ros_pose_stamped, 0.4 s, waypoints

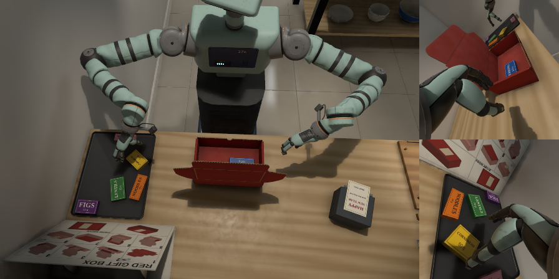R 474 -375 965, 0 0 -100, 76 -65 0, 81, tips 13 -11 103, 18 85 105, 4 90 105. L 451 221 1013, 6 -13 -99, -42 90 -14, 40, tips 13 -13 105, 18 -65 105, 4 -66 105. Base. Camera 870 -21 1924, -43 -5 -90, -6 100 -3
right_pose: {position: {x: 0.4740, y: -0.3747, z: 0.9650}, orientation: {x: -0.907, y: -0.421, z: -0.001, w: 0.001}}
right_gripper: {position: 0.0806}
right_thumb: {thumb_x: 0.0130, thumb_y: -0.0108, thumb_z: 0.1032}
right_index: {index_x: 0.0177, index_y: 0.0853, index_z: 0.1055}
right_middle: {middle_x: 0.0036, middle_y: 0.0895, middle_z: 0.1050}
left_pose: {position: {x: 0.4514, y: 0.2214, z: 1.0126}, orientation: {x: -0.216, y: 0.974, z: -0.068, w: 0.016}}
left_gripper: {position: 0.0400}
left_thumb: {thumb_x: 0.0126, thumb_y: -0.0129, thumb_z: 0.1046}
left_index: {index_x: 0.0176, index_y: -0.0655, index_z: 0.1053}
left_middle: {middle_x: 0.0038, middle_y: -0.0657, middle_z: 0.1053}
base: {forward: 0.0000, left: 0.0000, turn_left: 0.000}

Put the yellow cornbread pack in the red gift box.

right_pose: {position: {x: 0.4742, y: -0.3712, z: 0.9139}, orientation: {x: -0.910, y: -0.414, z: -0.001, w: 0.001}}
right_gripper: {position: 0.0721}
right_thumb: {thumb_x: 0.0131, thumb_y: -0.0034, thumb_z: 0.1049}
right_index: {index_x: 0.0177, index_y: 0.0823, index_z: 0.1054}
right_middle: {middle_x: 0.0036, middle_y: 0.0807, middle_z: 0.1050}
left_pose: {position: {x: 0.4512, y: 0.2212, z: 1.0127}, orientation: {x: -0.216, y: 0.974, z: -0.068, w: 0.016}}
left_gripper: {position: 0.0402}
left_thumb: {thumb_x: 0.0127, thumb_y: -0.0127, thumb_z: 0.1045}
